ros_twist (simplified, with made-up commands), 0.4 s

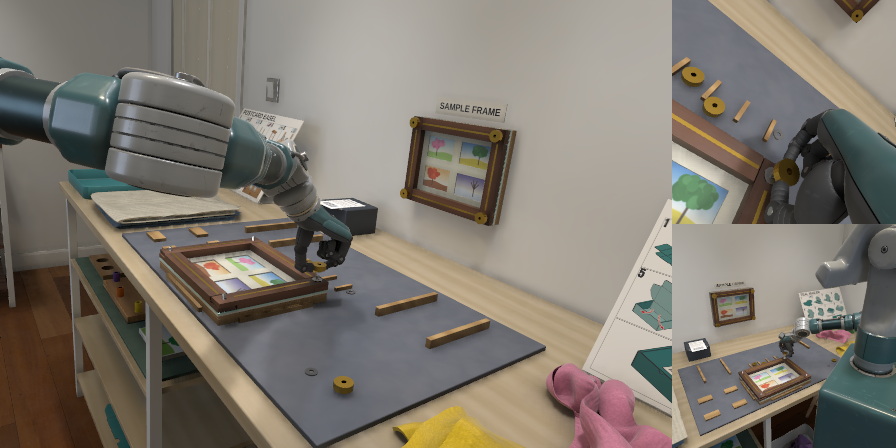R 495 -453 863, 1 1 -100, 90 -43 0, 10, tips 17 30 106, 18 63 108, 7 45 62, -10 43 56, -22 42 51. Base. Camera -231 -837 1188, 86 43 -27, 47 -88 10

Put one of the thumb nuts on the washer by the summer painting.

twist: {linear: {x: 0.001, y: 0.005, z: -0.016}, angular: {x: 0.00, y: 0.00, z: 0.00}}
gripper: {position: 0.000}
thumb: {thumb_x: 0.000, thumb_y: 0.000, thumb_z: 0.000}
index: {index_x: 0.000, index_y: 0.000, index_z: 0.000}
middle: {middle_x: 0.000, middle_y: 0.000, middle_z: 0.000}
ring: {ring_x: 0.000, ring_y: 0.000, ring_z: 0.000}
little: {little_x: 0.000, little_y: 0.000, little_z: 0.000}
cmd_vel: {linear: {x: 0.000, y: 0.000}, angular: {z: 0.000}}
